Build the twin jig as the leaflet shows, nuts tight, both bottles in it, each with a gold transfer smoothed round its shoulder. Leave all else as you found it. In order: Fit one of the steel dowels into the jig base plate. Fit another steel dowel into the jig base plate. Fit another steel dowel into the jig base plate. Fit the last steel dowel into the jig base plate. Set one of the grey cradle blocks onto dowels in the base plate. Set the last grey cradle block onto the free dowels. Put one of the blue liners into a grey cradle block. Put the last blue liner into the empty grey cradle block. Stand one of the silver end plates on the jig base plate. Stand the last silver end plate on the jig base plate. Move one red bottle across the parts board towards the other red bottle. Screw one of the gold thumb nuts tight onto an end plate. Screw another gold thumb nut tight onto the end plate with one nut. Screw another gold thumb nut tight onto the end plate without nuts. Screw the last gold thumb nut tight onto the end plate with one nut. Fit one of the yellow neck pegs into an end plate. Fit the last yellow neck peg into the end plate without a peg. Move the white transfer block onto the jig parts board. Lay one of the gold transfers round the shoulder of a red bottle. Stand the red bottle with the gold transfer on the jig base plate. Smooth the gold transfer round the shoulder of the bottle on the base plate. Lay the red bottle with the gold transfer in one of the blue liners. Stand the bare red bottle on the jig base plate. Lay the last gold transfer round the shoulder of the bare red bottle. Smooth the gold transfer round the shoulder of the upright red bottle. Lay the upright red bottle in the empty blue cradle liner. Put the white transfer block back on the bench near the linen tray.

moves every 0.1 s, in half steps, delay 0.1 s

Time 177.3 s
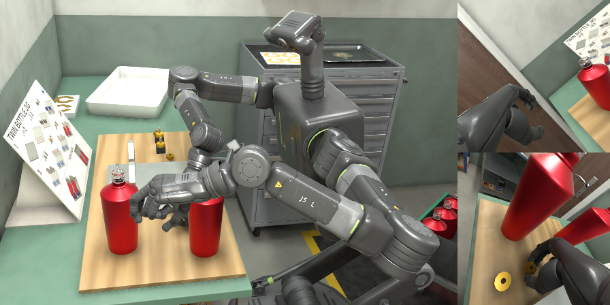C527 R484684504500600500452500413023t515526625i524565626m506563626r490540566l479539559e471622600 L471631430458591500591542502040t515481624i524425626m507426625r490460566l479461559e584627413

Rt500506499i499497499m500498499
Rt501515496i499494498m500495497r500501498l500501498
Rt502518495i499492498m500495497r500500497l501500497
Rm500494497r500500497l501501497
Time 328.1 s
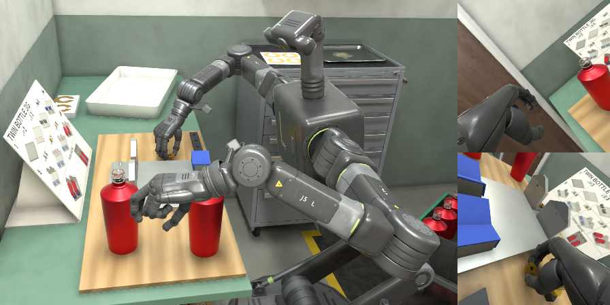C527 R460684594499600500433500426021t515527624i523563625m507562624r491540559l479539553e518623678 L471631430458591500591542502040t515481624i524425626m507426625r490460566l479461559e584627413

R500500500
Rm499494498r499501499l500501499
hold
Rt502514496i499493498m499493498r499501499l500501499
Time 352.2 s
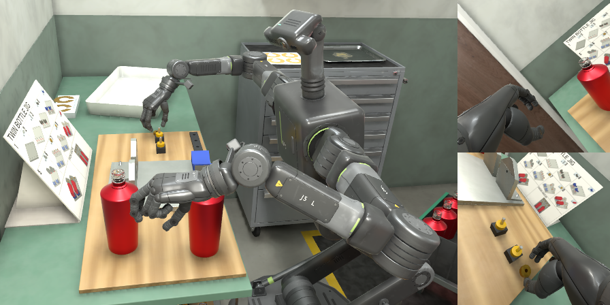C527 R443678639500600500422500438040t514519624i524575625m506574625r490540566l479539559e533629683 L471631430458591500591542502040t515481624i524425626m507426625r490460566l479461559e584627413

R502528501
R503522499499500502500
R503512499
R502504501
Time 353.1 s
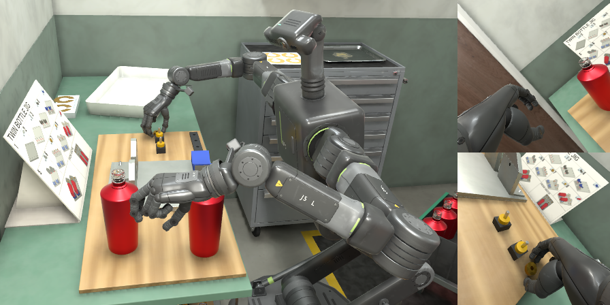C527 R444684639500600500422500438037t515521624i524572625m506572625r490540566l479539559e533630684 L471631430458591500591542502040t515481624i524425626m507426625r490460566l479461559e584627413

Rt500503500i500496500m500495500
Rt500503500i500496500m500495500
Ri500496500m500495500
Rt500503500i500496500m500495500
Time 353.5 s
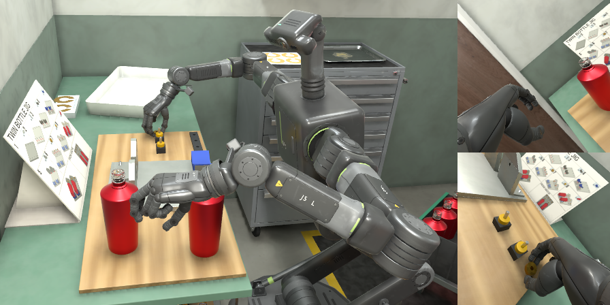C527 R444684639500600500422500438027t515525624i524567625m506566625r490540566l479539559e533630684 L471631430458591500591542502040t515481624i524425626m507426625r490460566l479461559e584627413

Rt500503500i500496500m500495500
Rt500503500i500495500m499500500
Rt500498500i500495500m500501500
Rt500503500i499499500m500497499
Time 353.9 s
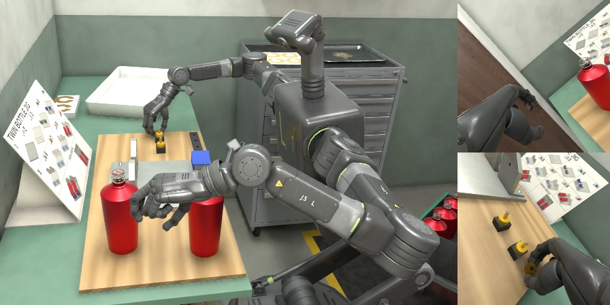C527 R443684639500600500422500438024t515525624i524563626m506564625r490540566l479539559e533630684 L471631430458591500591542502040t515481624i524425626m507426625r490460566l479461559e584627413

Rt501511498i499496499m500493498r500501498l500501499
Rt502514497i499496498r500500497l500500497
Rt501514497i499495498m500494498r500500497l501500497
Rt501515496i499494498m500493497r500500497l501500497
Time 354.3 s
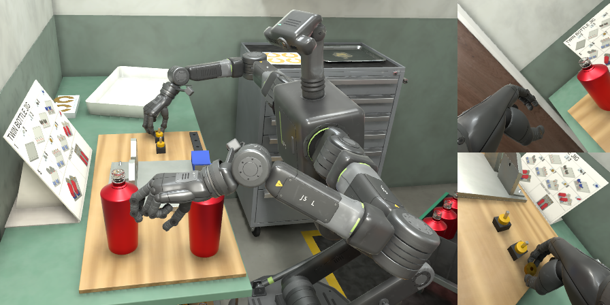C527 R444684639500600500422500438021t515527624i524563625m506562625r490540563l479539557e533630684 L471631430458591500591542502040t515481624i524425626m507426625r490460566l479461559e584627413

Rt501516496i499492498m500492497r500500497
Rm500491497r500500497l500500498
R500494500t501516496r500500497l500500498
R500476500t502517495l500500498
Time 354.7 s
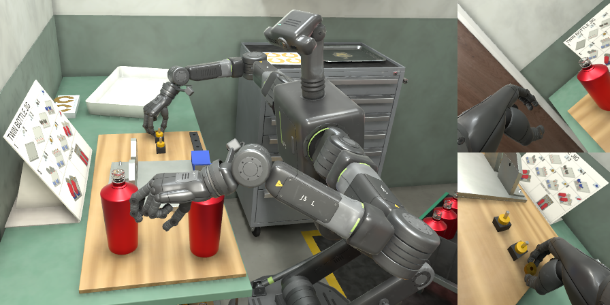C527 R444684639500600500422500438020t515527624i524562625m507562625r490540560l479539554e533630684 L471631430458591500591542502040t515481624i524425626m507426625r490460566l479461559e584627413

R500450500500498500500t502518495i498492497m499491496r500501497l500501498
R503420499500492500500
R501400498500486500500m499490496l500501499
R498392489500482500500t502520494i499490497r499501499l500501499
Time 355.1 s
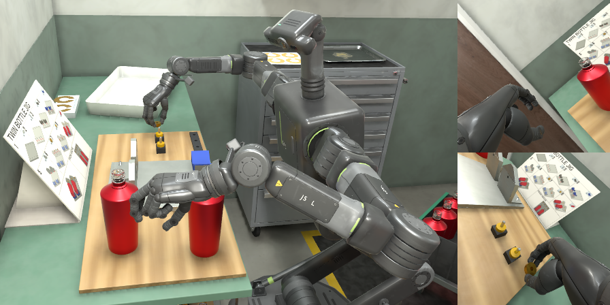C527 R443669639500600500425500434020t515527624i524562625m506562625r491541557l479540552e532629683 L471631430458591500591542502040t515481624i524425626m507426625r490460566l479461559e584627413

R492400474500478500500t502521493m500489495
R483430443501470498500r499501499l500501499e447452481 Le500502500
R474466414501464498500r500502499e434442470
R469486397500462500500
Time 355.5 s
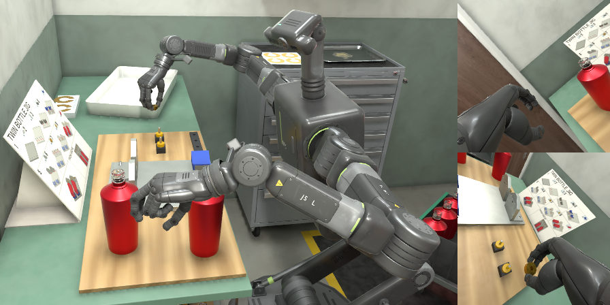C527 R440654628500600500441500420020t515527624i525562625m507562625r490542556l478542551e522619679 L471631430458591499591542502040t515481624i524425626m507426625r490460566l479461559e584627413

R471498394500462500500
R471500394500462500500
R470498395500462500500
R470498395497462501500
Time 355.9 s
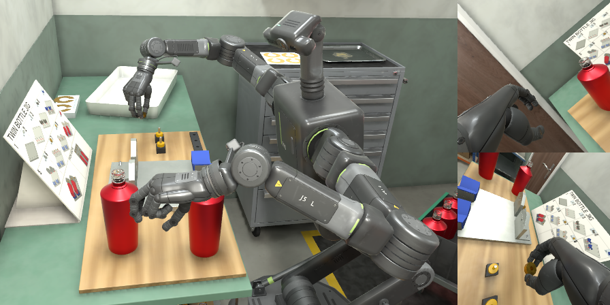C527 R433654605501600501465501406020t515527624i525562625m507562625r490543556l478542551e505612668 L471631430458591499591542502040t515481624i524425626m507426625r490460566l479461559e584627413

R471498394497462501500e425478426
R471498394500462500500
R470500395500462500500
R474516403499464502500
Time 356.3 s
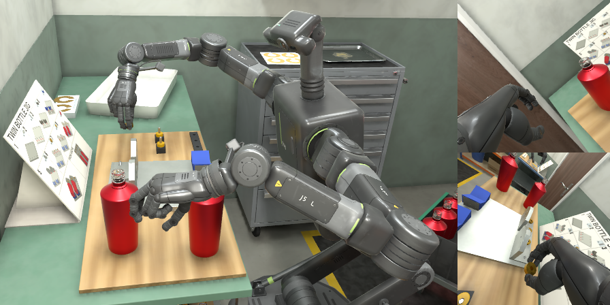C527 R427654583501600500493500400020t515527624i525562625m507562625r490543556l478542551e488609650 L471631430458591500591542502040t515481624i524425626m507426625r490460566l479461559e584627413

R477534417499466502500e443520416
R486560450499474502500e463526444
R495578483499484502500e479534475
R501570503498492499500
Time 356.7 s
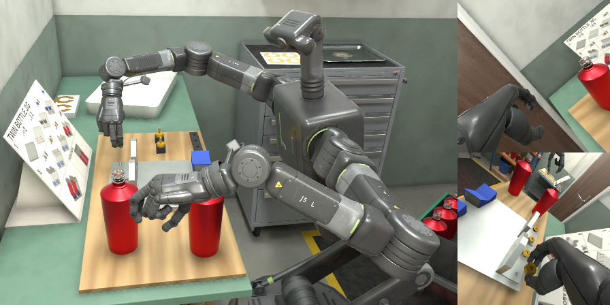C527 R423666570500600501513501401020t515527624i525562625m507562625r490543556l478542551e480614638 L471632430458591500591542502040t515481624i524425626m507426625r490460566l479461559e584627413

R502544505
R503522503
R502510501
hold
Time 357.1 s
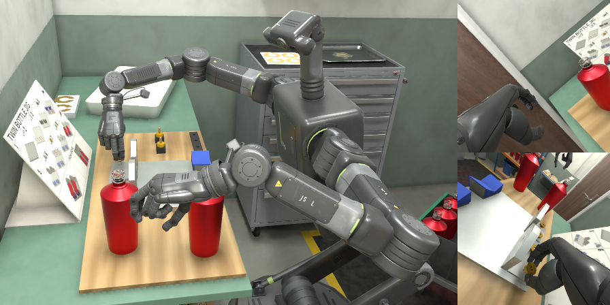C527 R423673571501600500514500401020t515527624i525562625m507562625r490543556l478542551e479618638 L471631430458591500591542502040t515481624i524425626m507426625r490460566l479461559e584627413

hold
hold
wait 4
R502498505
hold
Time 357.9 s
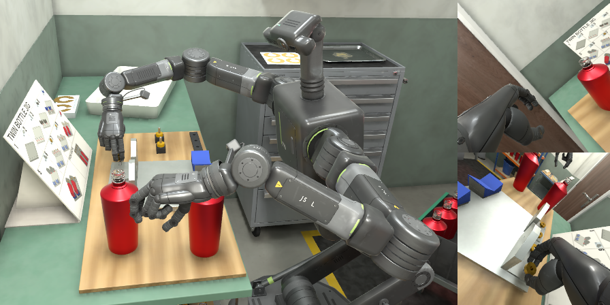C527 R423673571501600500514500401020t515527624i525562625m507562625r490543556l478542551e479618638 L471631430458591500591542502040t515481624i524425626m507426625r490460566l479461559e584627413

hold
hold
R502504501
R503508499t503521494m499489495
R504510499
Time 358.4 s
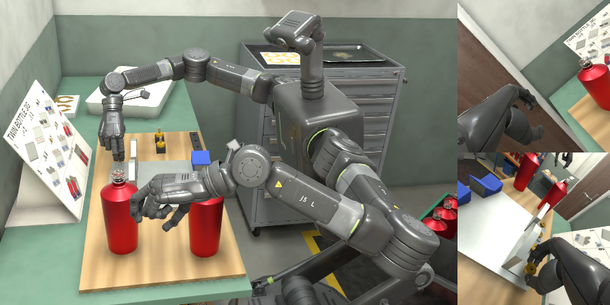C527 R423674571501600500514500401020t515527624i525562625m507562625r490543556l478542551e479619638 L471631430458591500591542502040t515481624i524425626m507426625r490460566l479461559e584627413

R504508501
hold
R501500503
hold
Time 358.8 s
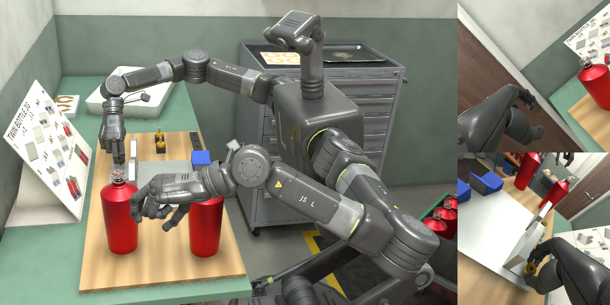C527 R424676571501600500514500401020t516527624i525562625m507561625r490543556l478542551e479619638 L471631430458591500591542502040t515481624i524425626m507426625r490460566l479461559e584627413

hold
R501502503
R501504503
hold
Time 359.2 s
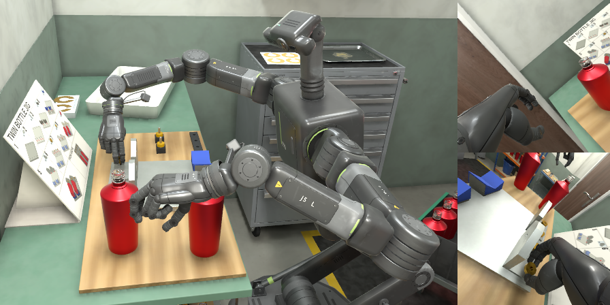C527 R423676571501600500514500401020t516527624i525562625m507561625r490543556l478542551e479620638 L471631430458591500591542502040t515481624i524425626m507426625r490460566l479461559e584627413

hold
hold
R518498519501500503500t501511498i499495499m500494498
R524500534501498503500t500499500i500499500m500499500
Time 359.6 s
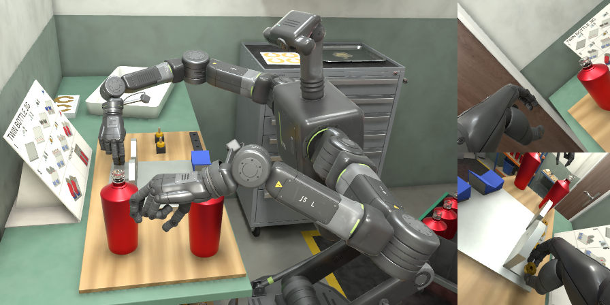C527 R424676571500600500514500401020t515529624i525563626m506564626r490543556l478542551e480619640 L471631430458591500591542502040t515481624i524425626m507426625r490460566l479461559e584627413

R483500528i500501500m500498499e495500490
R435500508t500494501i500503500m500494498e467510433
R440502478t500495500i499500499m499492497e467510426
R480506461t500496500i497492498m500499499e485506460
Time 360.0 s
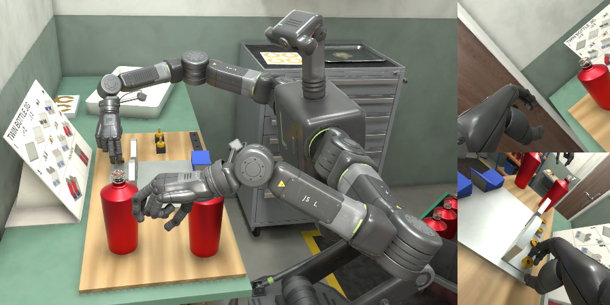C527 R417676571500600500515500401026t516526624i526569626m506564626r490543556l478542551e476621632 L472631430458591500591542502040t515481624i524425626m507426625r490460566l479461559e584627413

R544500473i499500499m500505499r500498504l500499503e509488522
R582496502t500499500i499503500r500499503e532480569
R564492536m500503500r500498507l501498506e533486567
R519496547t503505500
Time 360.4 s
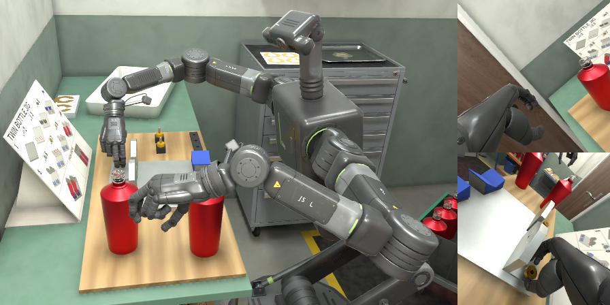C527 R428676571499600500515501401032t515522624i524569625m507569625r490541560l478540554e481618641 L471631430458591500591542502040t515481624i524425626m507426625r490460566l479461559e584627413

R454500532r500500504l500500503
R417502500r500500502l500500502
R436502472m499491498r500500502l500500502
R485500458i498492499e485496460
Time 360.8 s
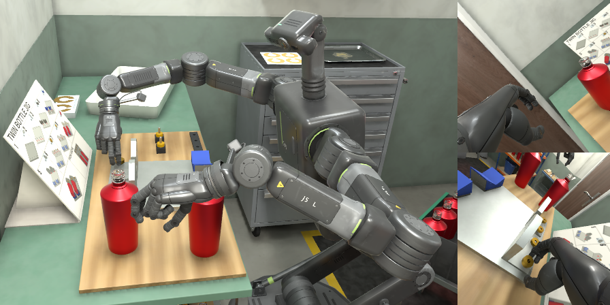C527 R417677571500600500515500401031t515524624i524571626m507570625r490541565l478540558e476621632 L471632430458591500591542502040t515481624i524425626m507426625r490460566l479461559e584627413

R546496472i499498500m500499500e513482524
R582494504e532480569
R561496537m500501500e533490567
R519498547t506505500e517498534
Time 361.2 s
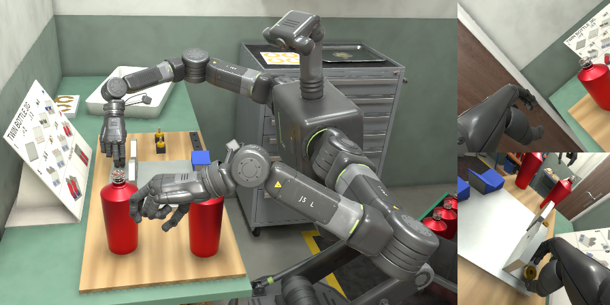C527 R428677571499600500515500401032t514522625i523569626m507569625r490541565l478540559e481618641 L471631430458591500591542502040t515481624i524425626m507426625r490460566l479461559e584627413

R455500530
R419502500t500501500
R436504472m498491498
R483502460i499493499
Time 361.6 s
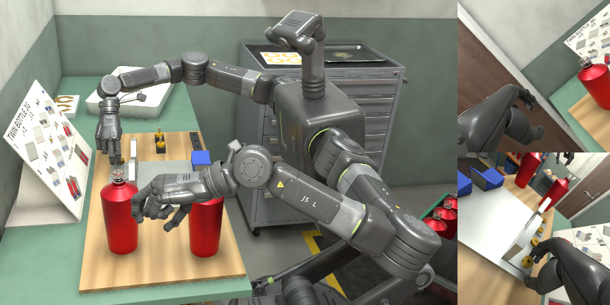C527 R417677571500600500515500401031t515524625i524571626m506570625r490541565l478540559e476621632 L471632430458591500591542502040t515481624i524425626m507426625r490460566l479461559e584627413

R547498475m500499500e511484523
R584494503e532476569
R564494536e533488567
R517498547t506505499e516504533
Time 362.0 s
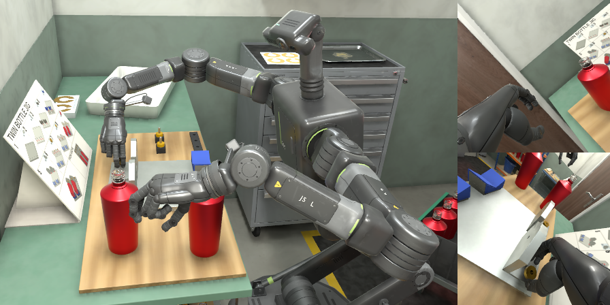C527 R428677571499600500515501401031t513523625i524569626m506569625r490541565l478540559e481618641 L471631431458591500591542502040t515481624i524425626m507426625r490460566l479461559e584627413

R453498530e485510476
R418504502e463518427
R436504472m499492498
R485502460t499499501
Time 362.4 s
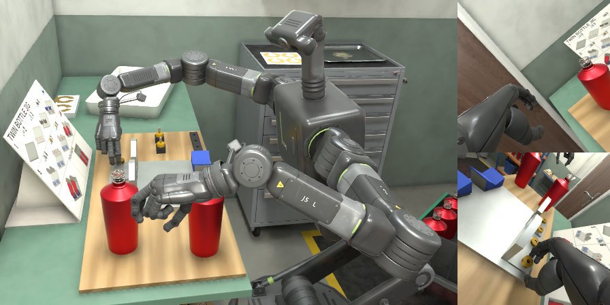C527 R417677571500600500515500401030t516525624i524570626m506569625r490541565l478540559e476621632 L471632430458591500591542502040t515481624i524425626m507426625r490460566l479461559e584627413

R546498474
R582494504e532480569
R564496536e533486567
R519498547t506505500e517496534
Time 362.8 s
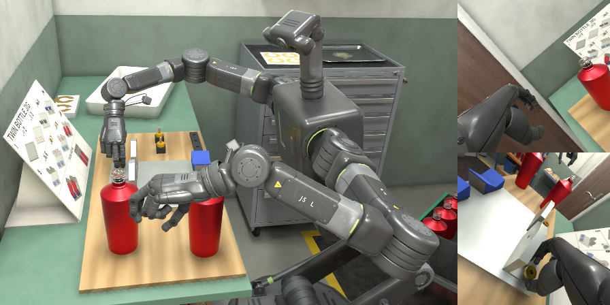C527 R428677571499600500515500401032t513522625i524569626m506569625r490541565l478540559e481618641 L471631431458591500591542502040t515481624i524425626m507426625r490460566l479461559e584627413

R453500530
R417500500t501501500
R436502472
R485502460
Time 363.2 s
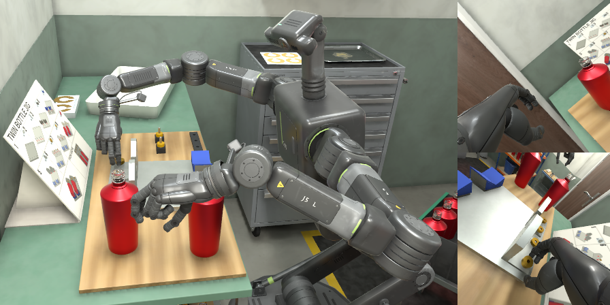C527 R417677571500600500515500401031t516524625i524570626m507569625r490541565l478540559e476621632 L471632430458591500591542502040t515481624i524425626m507426625r490460566l479461559e584627413

R547498475e511484523
R582494502e531476567
R562496535e533490567
R517500547t505505499e519506537
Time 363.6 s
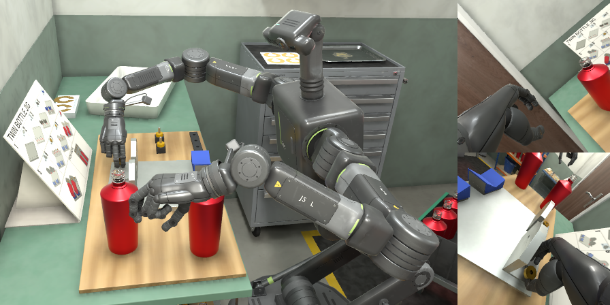C527 R428677571499600500515501401032t514522625i524569626m506569625r490541565l478540559e481618641 L471631430458591500591542502040t515481624i524425626m507426625r490460566l479461559e584627413

R453498530e487508476
R419502500
R437502473
R485502460
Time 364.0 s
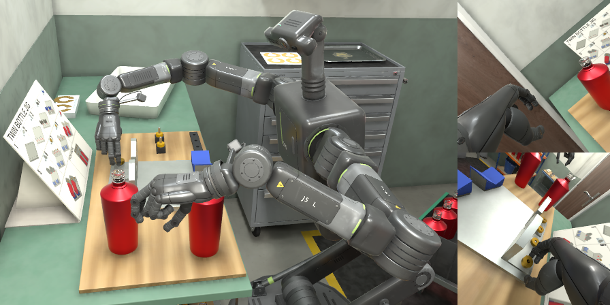C527 R417677571500600500515500401030t515525624i524570626m506569625r490541565l478540559e476621632 L471632430458591500591542502040t515481624i524425626m507426625r490460566l479461559e584627413

R546496474
R582496504e531478567
R562496535
R520498545
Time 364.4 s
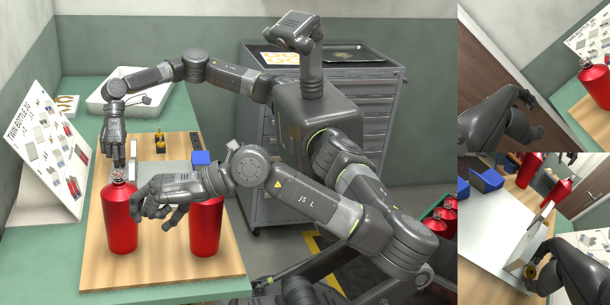C527 R428677571499600500515500401031t514523624i524569626m506569625r490541565l478540559e481618641 L471631431458591500591542502040t515481624i524425626m507426625r490460566l479461559e584627413

R455500530
R418502502m500498500
R437504473m499492499e467510426
R485502460e485496460
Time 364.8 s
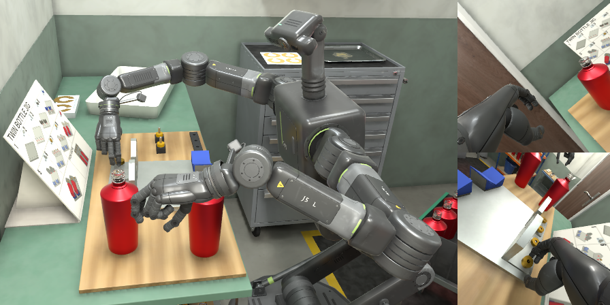C527 R417677571500600500515500401031t515524624i524570626m507569625r490541565l478540559e476621632 L471632430458591500591542502040t515481624i524425626m507426625r490460566l479461559e584627413

R546496474e511484523
R582494504m500501500e532482569
R562494535m500501500e532486565
R517498547
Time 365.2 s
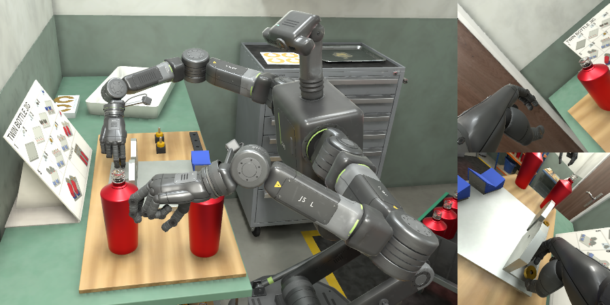C527 R428677571499600500515500401032t514523624i524569626m507569625r490541565l478540559e481618641 L471631431458591500591542502040t515481624i524425626m507426625r490460566l479461559e584627413

R453500530
R417502506
R432504499m498491498
R471502504
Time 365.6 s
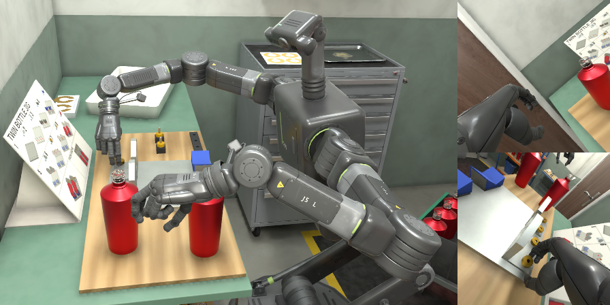C527 R416677573500600500515500401031t515524624i524571626m506570625r490541565l478540559e477621633 L471632429458591500591542502040t515481624i524425626m507426625r490460566l479461559e584627413

Rm500499500
hold
hold
hold
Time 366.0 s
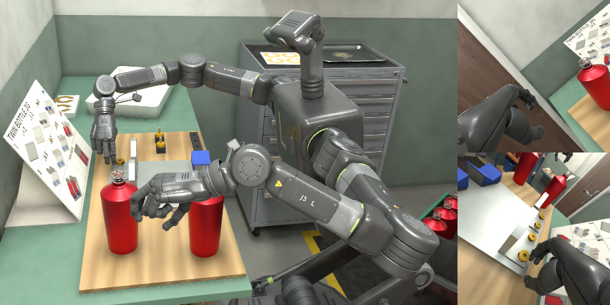C527 R416677574499600500515500401030t515524624i524569626m506569625r490541565l478540559e477621633 L471631430458591500591542502040t515481624i524425626m507426625r490460566l479461559e584627413

R500502500i500501500
R501500498
hold
hold
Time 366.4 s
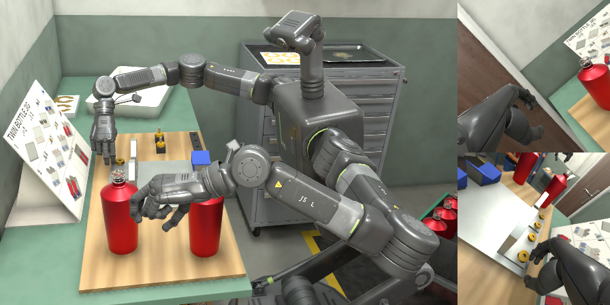C527 R416677573500600500515500401030t515525624i524570626m506569625r490541565l478540559e476621632 L471631430458591500591542502040t515481624i524425626m507426625r490460566l479461559e584627413

R501498503
hold
R504500489
R507498462e494494481
R531498460e502484501
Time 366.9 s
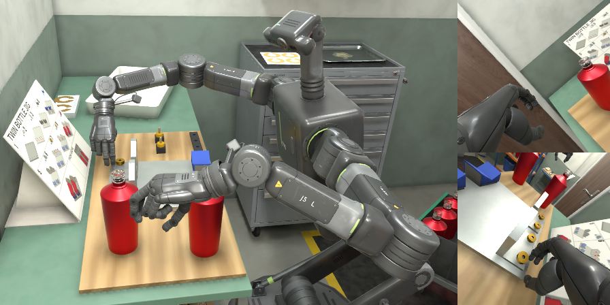C527 R416678570500600500515500401030t515525624i524570626m506569625r490541565l478540559e476621631 L471631430458591500591542502040t515481624i524425626m507426625r490460566l479461559e584627413

R571498485
R575496523
R546498549
R487496542t506507500
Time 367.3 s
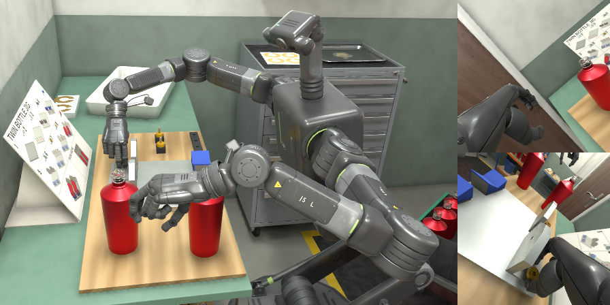C527 R428677572499600500515500401032t514523624i524570626m506569625r490541565l478540559e481618642 L471631430458591500591542502040t515481624i524425626m507426625r490460566l479461559e584627413

R431500515t501502500e471514445
R421502484
R457502461t499499500i499495499m499494498
R517500464i499496499m500499499
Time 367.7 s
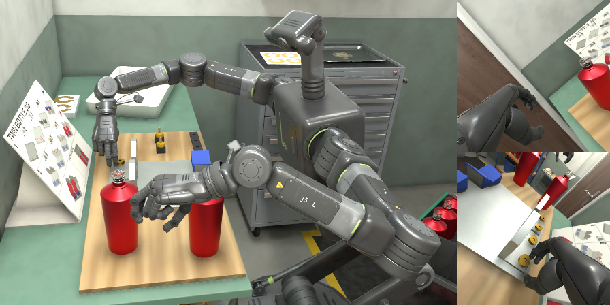C527 R416678569500600500515500401030t515525624i524570626m506569625r490541565l478540559e476621630 L471632430458591500591542502040t515481624i524425626m507426625r490460566l479461559e584627413

R572496490i500499500e523480553
R577494524e534480572
R543498545m500501501e526494552
R486498539t504505500
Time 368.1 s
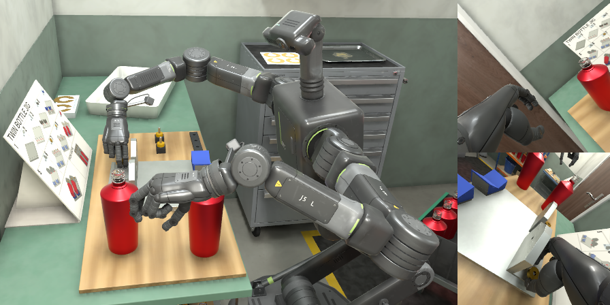C527 R428677572499600500515500401032t514523625i524569626m506569625r490541565l478540559e481618642 L472631431457591500590543502040t515481624i524425626m507426625r490460566l479461559e584627413

R431502515t501502500
R423502485m499495499
R457502461m499494498
R518498462i499496499m500498499e497490490
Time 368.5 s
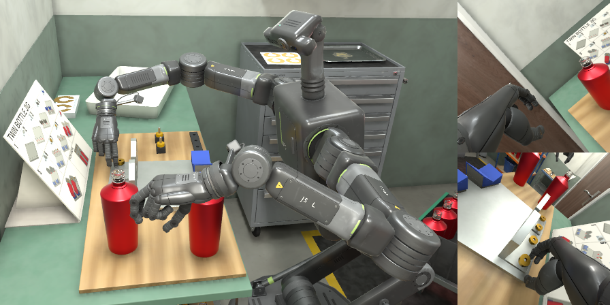C527 R416678569500600500515500401030t515525625i524570626m506569625r490541565l478540559e476621631 L471632430458591500591542502040t515481624i524425626m507426625r490460566l479461559e584627413

R572496488i499499500e524474551
R577494524m500501500
R545498546
R486498539t505505500
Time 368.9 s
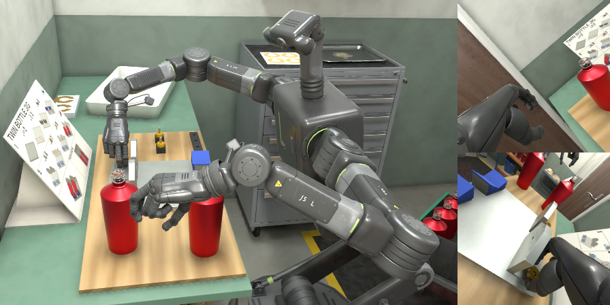C527 R428677572499600500515500401031t514523625i523569626m506569625r490541565l478540559e481618642 L472631430458591500591542502040t515481624i524425626m507426625r490460566l479461559e584627413

R429500515t501501500
R423502485m500494499
R456502463m500494499e474504437
R510498461m500499500e492490480
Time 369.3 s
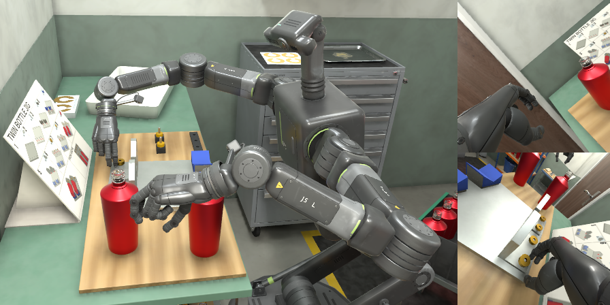C527 R416678569500600500515500401030t515525625i523569626m506569625r490541565l478540559e476621631 L471632430458591500591542502040t515481624i524425626m507426625r490460566l479461559e584627413

R550494484e516482533
R556496510
R529500521498494499500
R506500517499486497500t507505500
